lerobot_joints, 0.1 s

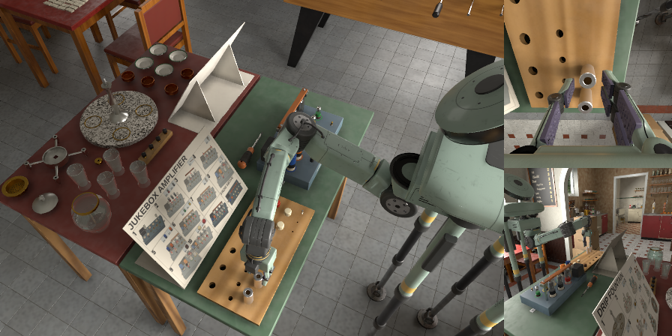R joints 3 107 -83 106 108 -92 14, 517 372 90, 0 0 -100, -100 0 0, 41. Torso joints 620. Base. Camera 303 780 1189, 29 -53 -79, -89 -46 -2
{"j1.pos": 3.1, "j2.pos": 107.2, "j3.pos": -83.0, "j4.pos": 105.8, "j5.pos": 108.2, "j6.pos": -92.1, "j7.pos": 13.9, "grip.pos": 34, "t1.pos": 620.0, "forward.pos": 0.0, "left.pos": 0.0, "turn_left.pos": 0.0}

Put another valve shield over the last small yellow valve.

{"j1.pos": 3.3, "j2.pos": 106.7, "j3.pos": -83.4, "j4.pos": 106.1, "j5.pos": 107.6, "j6.pos": -91.6, "j7.pos": 13.9, "grip.pos": 34, "t1.pos": 619.8, "forward.pos": 0.1, "left.pos": 0.0, "turn_left.pos": 0.0}
